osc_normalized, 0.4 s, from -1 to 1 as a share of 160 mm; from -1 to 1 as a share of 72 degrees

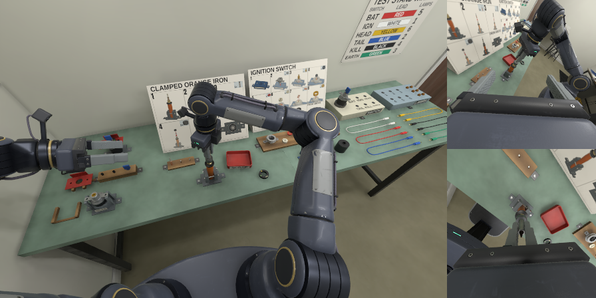R 465 -59 176, 0 0 -100, 77 -64 0, 13. L 417 179 309, 19 -91 -38, -83 -36 44, 110. Base. Camera 48 -17 695, 62 -14 -77, -22 -97 0

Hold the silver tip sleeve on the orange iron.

[0.000, -0.005, 0.065, 0.000, 0.000, 0.000, 0.99, 0.000, 0.000, 0.000, 0.000, 0.000, 0.000, -1.00, 0.000, 0.000, 0.000]
